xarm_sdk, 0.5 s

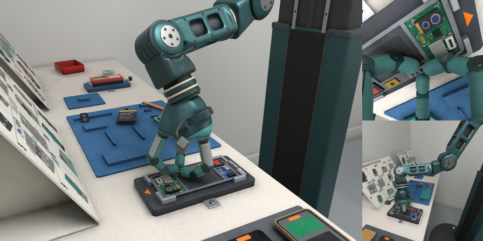R 452 71 19, 3 -14 -99, 26 -95 15, 10, tips 0 -14 136, 9 5 135, -13 8 137. Base. Camera 807 496 369, -59 -70 -40, -76 65 0
arm.set_servo_cartesian([452.0, 71.0, 19.3, 171.6, 0.5, 15.4])
arm.set_gripper_position(57)
arm.move_thumb(0.0, -14.0, 136.1)
arm.move_index(9.2, 5.3, 134.6)
arm.move_middle(-13.1, 7.6, 137.2)
base.move(0.0, 0.0, 0.0)

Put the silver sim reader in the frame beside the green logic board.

arm.set_servo_cartesian([452.1, 71.3, 18.3, 177.7, -0.3, 15.0])
arm.set_gripper_position(63)
arm.move_thumb(0.0, -15.4, 136.1)
arm.move_index(9.0, 5.2, 134.4)
arm.move_middle(-14.2, 8.1, 137.3)
